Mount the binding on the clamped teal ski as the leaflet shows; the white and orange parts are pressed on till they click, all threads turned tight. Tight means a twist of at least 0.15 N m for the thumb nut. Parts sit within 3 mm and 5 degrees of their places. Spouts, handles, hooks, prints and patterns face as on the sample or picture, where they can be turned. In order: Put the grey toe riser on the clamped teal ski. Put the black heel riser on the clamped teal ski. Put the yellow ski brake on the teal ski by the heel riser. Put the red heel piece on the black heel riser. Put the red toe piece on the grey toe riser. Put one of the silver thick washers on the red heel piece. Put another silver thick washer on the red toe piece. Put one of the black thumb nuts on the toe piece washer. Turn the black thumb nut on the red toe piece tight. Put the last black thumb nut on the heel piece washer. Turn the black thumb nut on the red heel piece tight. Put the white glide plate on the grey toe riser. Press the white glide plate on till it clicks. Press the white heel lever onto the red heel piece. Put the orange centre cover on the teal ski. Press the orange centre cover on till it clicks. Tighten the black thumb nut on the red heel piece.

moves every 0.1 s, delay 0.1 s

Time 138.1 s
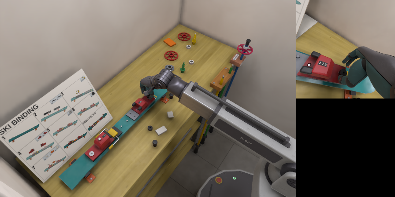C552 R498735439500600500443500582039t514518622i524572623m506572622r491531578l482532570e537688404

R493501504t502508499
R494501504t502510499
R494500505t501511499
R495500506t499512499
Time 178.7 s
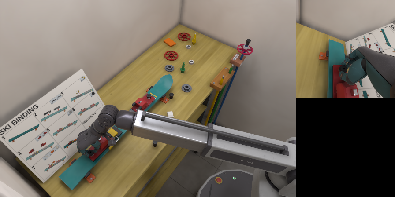C552 R438736359500600500406500467017t515530622i523562623m506561623r492531578l482532570e487688366

R500500501500512500500t503522491i499489497m499489495r500499496l502499496
R500500501500523500500t503524490i498488496m499488494r500499496l502500496
R500500501500531500500r500499496l502500496
R500500502500535500500t506525490r500499496l501499496
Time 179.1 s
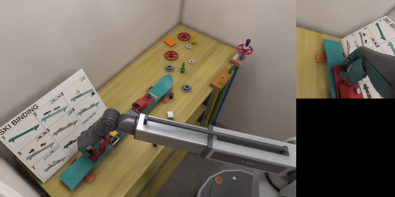C552 R438736358500600499401500489015t512531621i524561622m506561622r492530573l483531565e489688362

R500500502501537500500t508523491i498490497m499489495r500499496l500499496
R500500502501537500500t511526489i498489497m499486494r500499496l500499496
R500499502500536500500t513529486i498487496m499484492r500499496
R499499501500534500500t514531484i497484495m500485492r500499496l501500498
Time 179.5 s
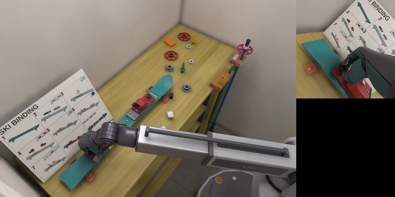C552 R438736359500600500409500542012t508533620i524561622m506559622r492529569l483530560e490688350

R499499501501531500500t515531484r500500496
R500499501501529500500t517531484i496484495m499486493r500500496l500501499
R500499500500527500500t519530484i496484494
R499499499500523499500t513531485i496482494m498485493r500500497
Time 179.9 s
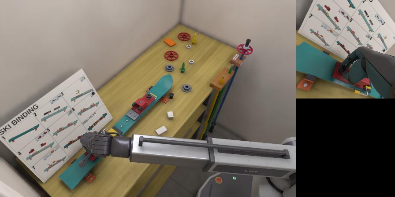C552 R439736360499600500440499580007t506536619i524560622m506555620r492528565l483531557e484688338

R498499499500514499500
hold
Rt515527487i497481493m498487495
R498499497
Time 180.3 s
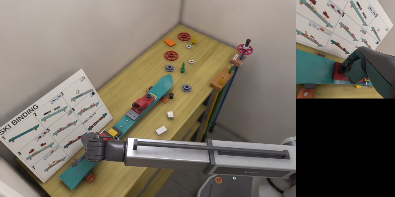C552 R438736360500600501451499587000t504541618i523558622m507552620r492528564l483531557e481688336

Ri497482493m498488494
Rt513516493i498489497m498495497r499501502l500500502
R498499496t510496501i500504500m500508500r499502506l500500505
Rt508483504i500512501m501517502r499501507l499501512
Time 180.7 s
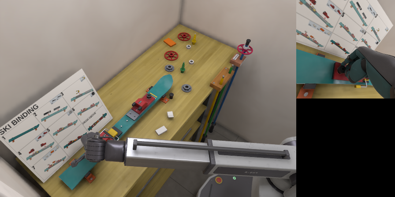C552 R438736360500600501451499587000t503542618i524558622m506553621r492529566l483531558e480688336

Rt508481504i500516501m500519502l500501508
Rt511480504i499512500m499515502r500500506
Rt512488501i499504499m500506500r500501504l500501502
R500500501499500500500t505497500m500501500l500501502
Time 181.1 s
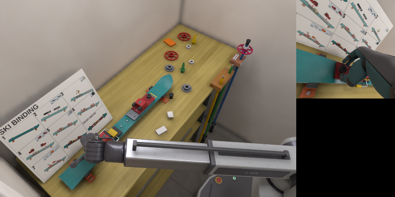C552 R438736359500600501451499587036t512522622i524574623m506573623r492530575l482531566e480687336

R500500501t501502500m500499500r500501503l500501504
hold
hold
R500500501500495500500t499501500
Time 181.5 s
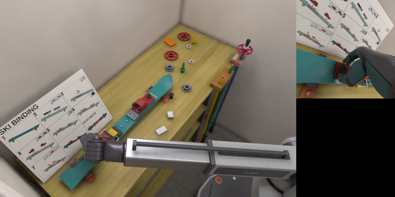C552 R438736359500600500451500587036t516522622i523572623m506572623r492531578l482532570e480687336

R500500501500488500500
R501500501500480500500
R501500501500474500500
R500500502499470500500
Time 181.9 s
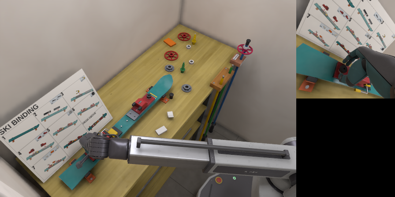C552 R438736359500600500433500574035t515522622i523572623m506572623r492531579l482532570e483688338

R500500501499469500500
R500500501500470500500
R500500501500471501500
R500500502499477501500
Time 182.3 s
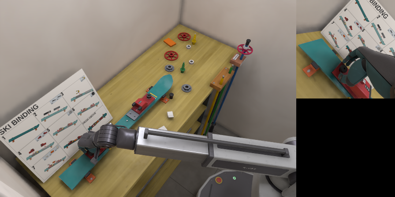C552 R438736359501600501407500537035t515522622i523573623m506572623r492531579l482532570e489688347

R500500501499485500500
R500499501499492500500
hold
R500500501
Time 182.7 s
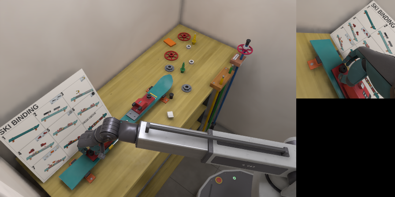C552 R438736359500600500402500518035t515522622i523573623m506572623r492531579l482532570e491688354

hold
hold
hold
R500500501500484500500t500504500i500499500m500496500
R500500500500468500500t500505500i500498500m500495500
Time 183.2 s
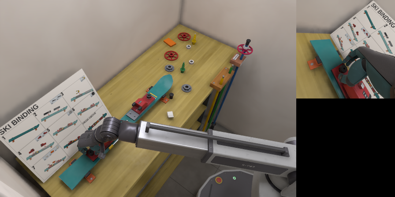C552 R438736359500600500401500515035t515523622i523572623m506572623r492531579l482532570e491688354

R500499501500465500500t500505500m500495500
R500499501500469500500t500505500i500497500m500495500
R500499502499481500500t500504500m500495500
Rt500504500i501498500m500495500
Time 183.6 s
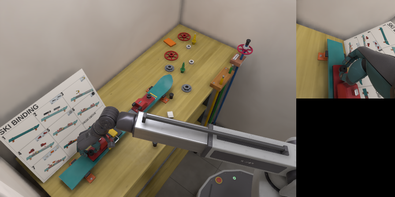C552 R438736359500600501406500467023t515529622i523569623m506565623r492531579l482532570e487688366

R500500501t500499500i501497500m500495500
Rm500495500
Ri500497500m500500499
Ri500497500m500501499
hold
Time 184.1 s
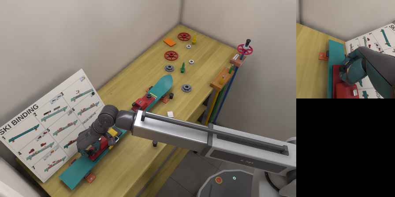C552 R438736359500600500406500467022t515528622i524566623m506562623r492531579l482532570e487688366

R501500501500502500500i500497500
R500500501500512500500i500497500
R500500501500523500500i500497500
R500500501500531500500t500508498i499498500m500497499r500500499
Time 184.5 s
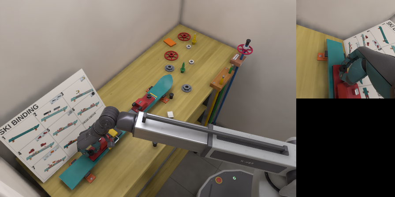C552 R438736359500600500402500478020t515528622i524563623m506563623r492531579l482532570e488688364

R500499501500535500500t502522492i498492497m500490496r500499496l501499498
R500499501501536500500t504532485i497485495m499485493l501499496
R500499501501537500500t506533483i497484494m499484492r500499496l502499496
R500499501501536500500t509533484i497484495m499483492r500499496l502499496
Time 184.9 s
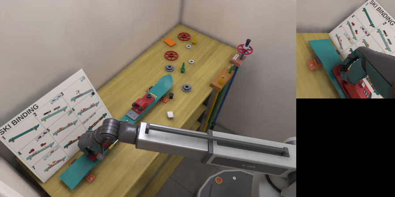C552 R438736359500600500404500529014t510532621i524561622m506562622r492530576l482531567e491688353

R500499502500533500500r500499496l501500496
R500499502500531500500t515532484m498481491r500499496l501499496
R501499502500529500500t517532483i497486495r500499496l501499496
R501499502500527500500t518533483m495480489r500499496l501500496
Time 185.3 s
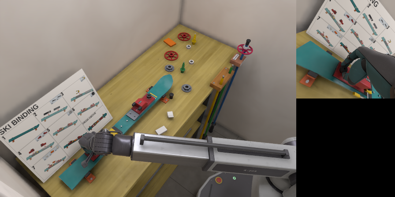C552 R438736359499600500433500574013t506532621i524559622m511562623r492529571l484530561e485688340

R501499502500523499500
R500499500500514499500t518533483r500499496
Rt519533483m496483491r500500496l500500498
R499499500500501500500
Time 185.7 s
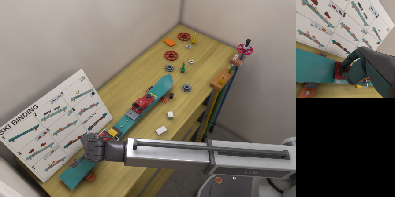C552 R438736359500600500451500587012t507533620i524559622m509560621r492528568l484531558e481688336

Rt520533482m495482490r500500497
Rt516526489i498489497m495485493r500500498
R499498500t506509498i499496499m500496498r499500500
Rt499499500i500499500m505506502r500500501
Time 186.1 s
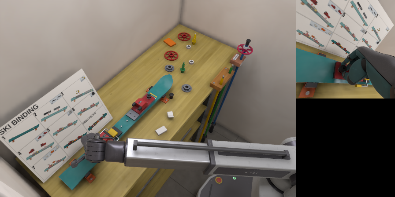C552 R439736359500600500451499587010t508533621i524560622m506555620r492528566l484531556e481688336

Ri499500500
Rt500499499m502505501
Rt501499500i500501500
Rt501498500i501505500m502503500
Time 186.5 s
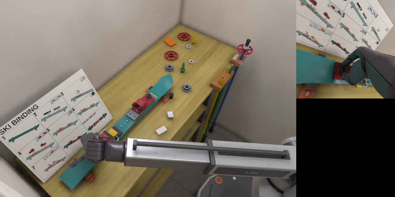C552 R438736359500600500451500587017t506530620i524561623m509562621r492528567l484531557e480688336

Rt504493500i500509499m502508500r500500503l500500505
Rt507490501i500510500m501512501l499500505
Rt507494501m498507501r499502506l499501509
Ri500503500r499502505l499501506
